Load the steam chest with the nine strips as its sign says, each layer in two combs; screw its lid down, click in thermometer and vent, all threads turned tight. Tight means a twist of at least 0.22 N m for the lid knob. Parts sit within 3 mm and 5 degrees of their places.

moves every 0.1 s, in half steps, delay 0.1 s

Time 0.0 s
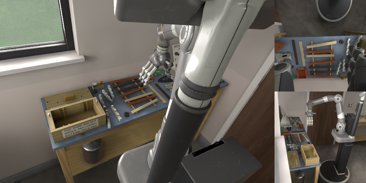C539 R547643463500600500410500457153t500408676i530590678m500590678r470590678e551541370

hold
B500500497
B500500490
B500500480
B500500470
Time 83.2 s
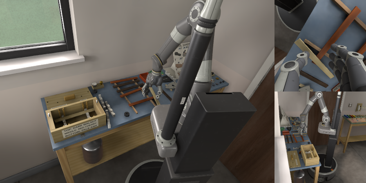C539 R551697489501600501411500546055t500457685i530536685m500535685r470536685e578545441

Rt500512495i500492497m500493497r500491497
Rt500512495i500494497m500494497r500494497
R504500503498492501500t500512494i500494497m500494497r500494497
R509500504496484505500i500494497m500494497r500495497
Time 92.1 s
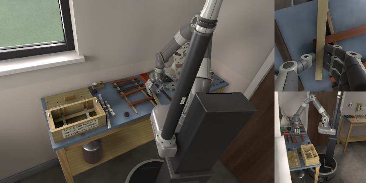C539 R557709508494598484402491482020t500477676i530520678m500520678r470520678e591562468

Rr500494498
R500494500i500496499m500494498
R500486500
R501474497
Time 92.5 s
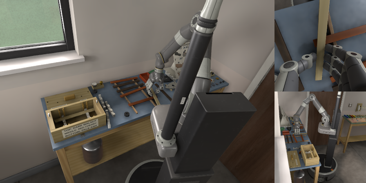C539 R557708508494598484402491482018t500479676i530520678m500520678r470519678e591562468

R500464500
R500460500
R500460500
R499472498
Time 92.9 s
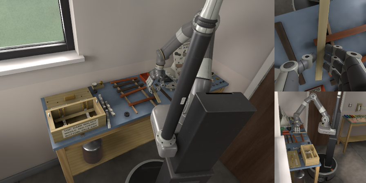C539 R557700508494599484402491482018t500479676i530520678m500519678r470519678e592557462

R500488500
hold
hold
R495500498501508497500
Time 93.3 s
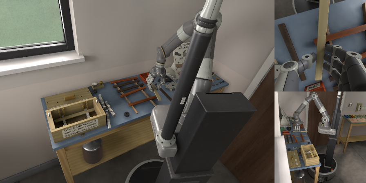C539 R557698508494599484402491482018t500479676i530520678m500519678r470519678e592556461

R488502495503516496500
R480502493503524496500
R476502490503530496500
R475504488503534494500
